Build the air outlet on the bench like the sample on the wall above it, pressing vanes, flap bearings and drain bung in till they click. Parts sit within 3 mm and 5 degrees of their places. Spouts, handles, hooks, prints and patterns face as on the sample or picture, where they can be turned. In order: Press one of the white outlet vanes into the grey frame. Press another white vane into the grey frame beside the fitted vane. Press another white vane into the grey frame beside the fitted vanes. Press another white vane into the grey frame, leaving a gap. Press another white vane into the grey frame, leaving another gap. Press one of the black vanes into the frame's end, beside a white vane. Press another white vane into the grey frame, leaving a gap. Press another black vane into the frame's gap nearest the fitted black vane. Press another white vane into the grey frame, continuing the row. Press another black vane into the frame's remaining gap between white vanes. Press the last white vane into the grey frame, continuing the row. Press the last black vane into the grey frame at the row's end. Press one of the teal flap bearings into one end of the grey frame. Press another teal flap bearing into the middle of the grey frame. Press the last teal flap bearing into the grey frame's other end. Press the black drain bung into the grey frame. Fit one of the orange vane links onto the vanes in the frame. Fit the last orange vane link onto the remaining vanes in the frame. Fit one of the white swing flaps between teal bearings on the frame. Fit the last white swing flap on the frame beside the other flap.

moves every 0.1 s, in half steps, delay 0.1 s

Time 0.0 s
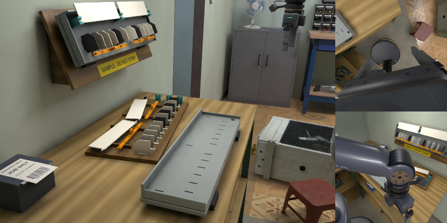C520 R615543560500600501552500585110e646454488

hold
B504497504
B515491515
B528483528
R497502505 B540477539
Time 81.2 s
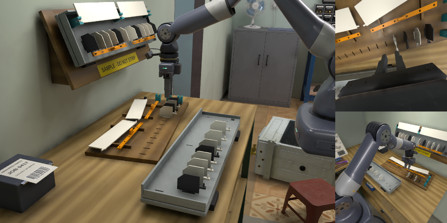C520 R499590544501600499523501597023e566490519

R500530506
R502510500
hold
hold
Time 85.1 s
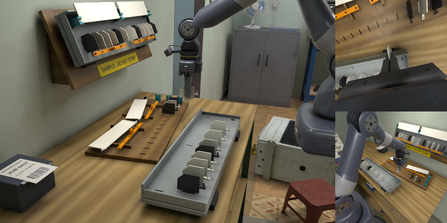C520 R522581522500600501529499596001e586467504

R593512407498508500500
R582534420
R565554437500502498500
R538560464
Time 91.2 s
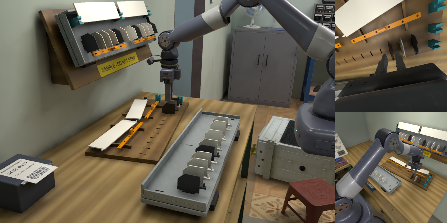C520 R501595556500600500523500597023e566493525

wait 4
R502498498
hold
hold
hold
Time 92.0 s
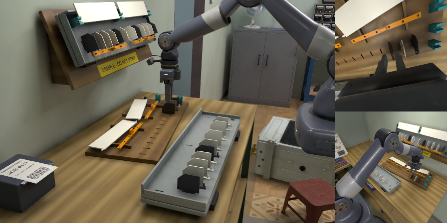C520 R501595556500600500523500597023e566493525

R504524500
R504548500
R502554500
R502542500
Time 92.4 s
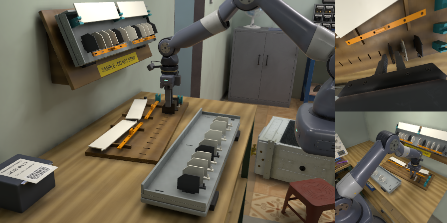C520 R501604556500600500523500597023e564497526

R502526500
R502508500
hold
hold
R502498500500500500477
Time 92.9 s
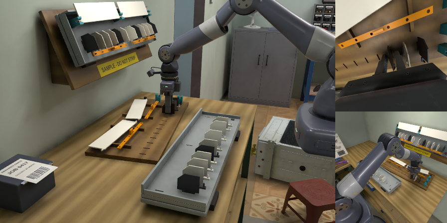C520 R501607556500600500523500597023e563499526

hold
R502498498
hold
hold
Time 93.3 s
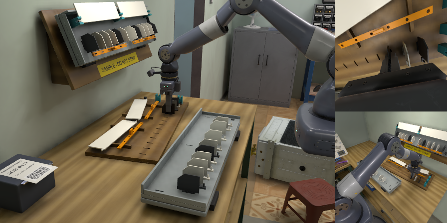C520 R501607556500600500523500597002e563499526

hold
R502486500
R502468500
R502446498
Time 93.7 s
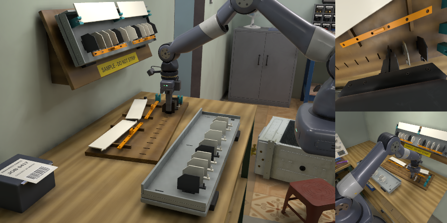C520 R501604556500600500523500597001e564497526

R504430490
R515416471
R529414447500502500500
R540430420
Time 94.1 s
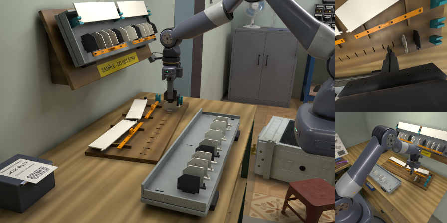C520 R504587549500600500524500597001e571485520

R549458402500504500500
R553480395500506500500
R555492393500506500500
R558496389498506500500
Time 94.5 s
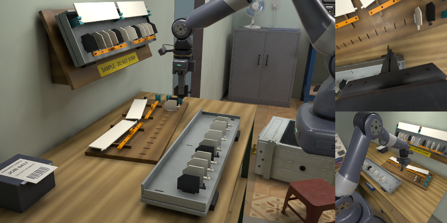C520 R515582527500600501527499596001e580472508

R556498389498508498500
R553500393498508498500
R556500391500506500500
R555506393500504500500
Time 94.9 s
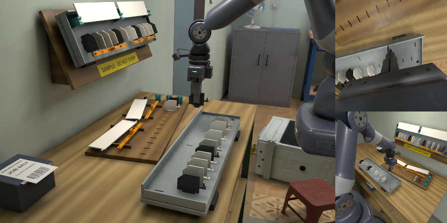C520 R526582502500600501532499595001e588465496

R553516397498504500500
R544536414
R533554436
R520560463
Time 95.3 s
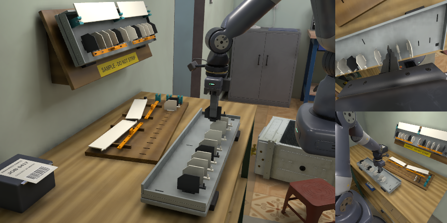C520 R536589483500600500534500594001e589465488

R509550486
R504530498
hold
R500498502500500500500
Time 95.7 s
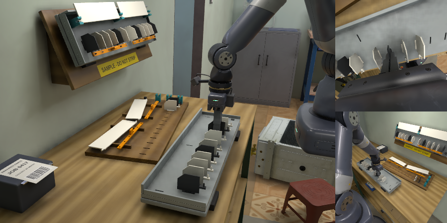C520 R537597481500600500534500594001e584468486

hold
hold
R500502502
R498506502
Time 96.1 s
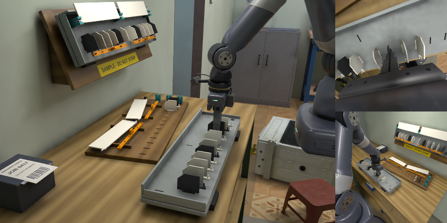C520 R536597481500600500534500594001e584468486

R500510502
R502510502
R502510502
R502510500
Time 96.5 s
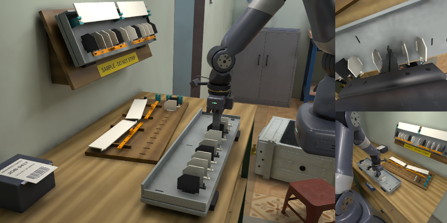C520 R536599481500600500534500594001e582469486

R500512500
R500512502
R500512502
R500516502
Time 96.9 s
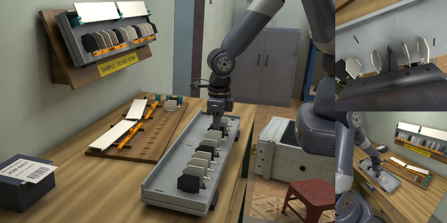C520 R536600481500600500534500594001e581470486

R500520502
R500524502
R500500502
hold
hold
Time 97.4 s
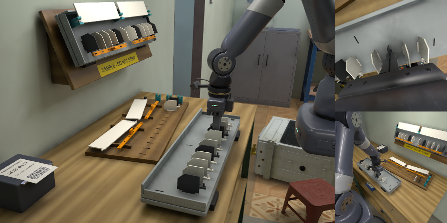C520 R536600481500600500534500594001e581470486

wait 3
R500498502
R500496502
hold
hold
R500498502500500500522
hold
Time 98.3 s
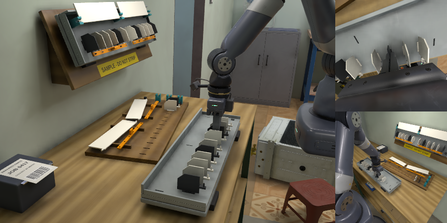C520 R536600481500600500534500594003e581470486

hold
R502492502
R502470500
R500446504
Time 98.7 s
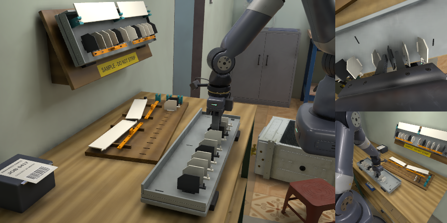C520 R536597481500600500534500594023e583468486

R493428524
R482424549
R468446581
R459474608500498498500
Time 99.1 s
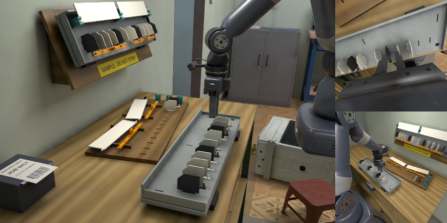C520 R532583491500600500534500594023e590463492

R454492622500494498500
R452498626500494500500
R452500626500494502500
R454500622502492502500
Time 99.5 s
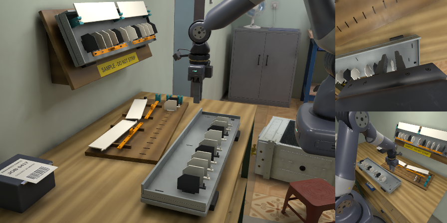C520 R522582518501600499530501595023e584468504

R452500624502492500500
R452502624502494500500
R452506622502494502500
R452510622502494502500
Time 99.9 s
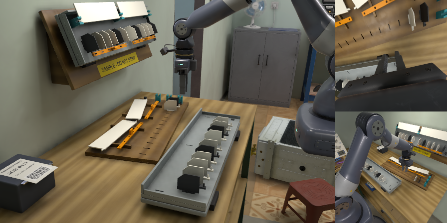C520 R511583546500600500525500597023e576478518

R459526606
R468544586500498500500
R479556555
R491552526
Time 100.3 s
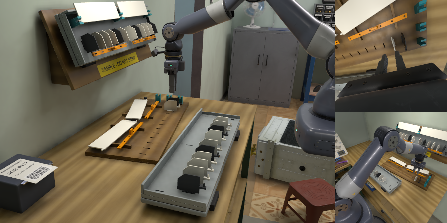C520 R504591565501600499523501597023e569493529

R498532506
hold
hold
R502498500
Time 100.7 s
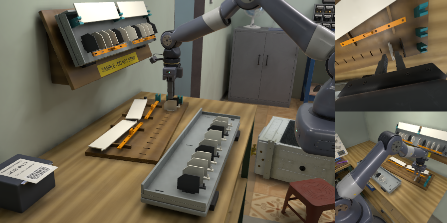C520 R503595566501600500523500597023e567495530

R502502500
R502524500
R502546498
R502552498
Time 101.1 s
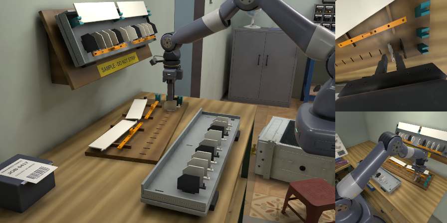C520 R503599566500600500523500597023e567496530

R502542500
R504526500
R502508500
hold
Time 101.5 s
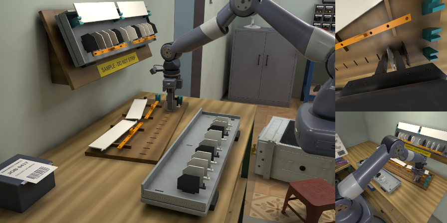C520 R503607566500600500523500597023e564501532

hold
R502498500500500500477
R502498498
hold
hold
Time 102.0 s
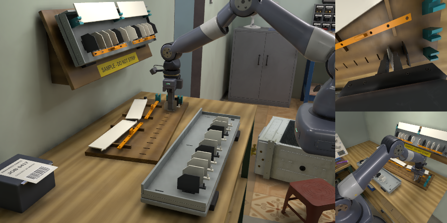C520 R503607565500600500523500597009e564501531

hold
hold
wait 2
R500484500
R502468500
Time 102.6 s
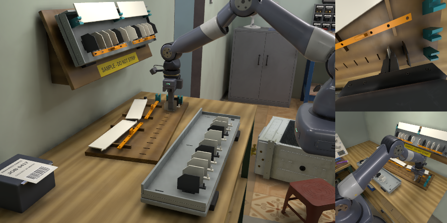C520 R503606565501600500523500597001e565500531

R504446498
R508428492
R521414471
R539412450500502500500
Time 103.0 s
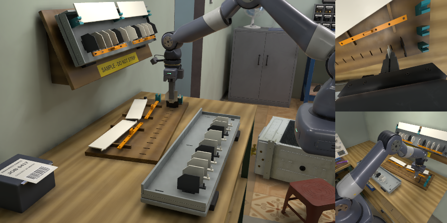C520 R505592563500600500523500597001e570491528

R558432427500504500500
R572458413500506500500
R579478404500508500500
R577492404500508498500
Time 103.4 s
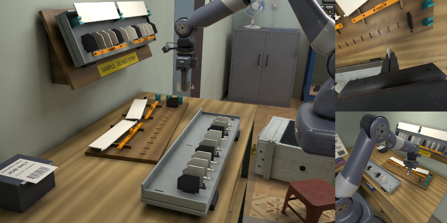C520 R519581545500600500527500596001e582473516

R577498404498508498500
R579500402498508500500
R579506404500506500500
R577516406500506498500
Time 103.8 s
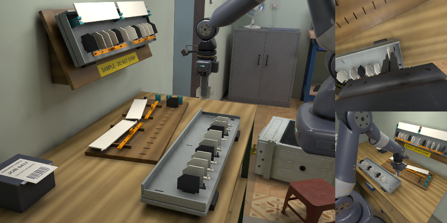C520 R536582523500600501532500595001e593463505

R566534419
R551552438
R530558465498500500500
R513550487
